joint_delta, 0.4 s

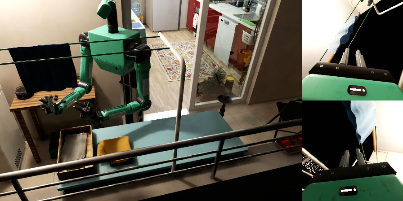R joints 13 3 -14 86 -7 45 -47, 655 -114 1176, 56 30 77, -44 -68 59, 24. L joints 0 4 -26 98 7 47 -134, 539 61 1153, 57 -23 79, 81 34 -48, 23. Torso joints 815. Base. Camera 1275 1075 2013, -69 -43 -58, -53 85 1

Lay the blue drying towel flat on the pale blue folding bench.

R561479520406515649467500 L508430527458471630421500 B500500500
